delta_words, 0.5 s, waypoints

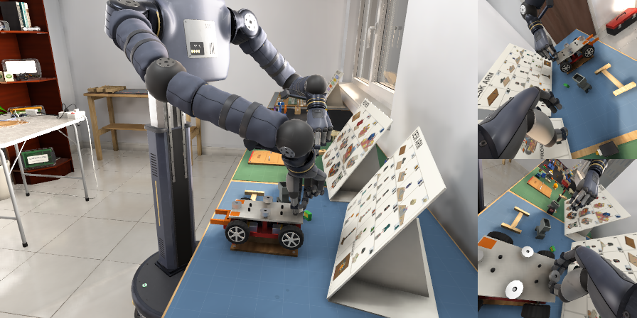R 139 362 689, 0 100 -1, 46 1 89, 18, tips 15 31 124, 23 64 125, 6 64 124, -10 40 65, -21 40 59. L 232 321 988, 0 100 0, 7 0 100, 37, tips 14 -20 125, 23 -73 125, 7 -73 125, -10 -40 66, -21 -39 59. Base. Camera 1216, 0 33 94, 100 0 0

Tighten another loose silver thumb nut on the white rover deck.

R down 1 cw 33 close 17t502518494i499490497m499491498r500500494l500500495 L left 1 close 1t500500500i501500500r500500500l500500500
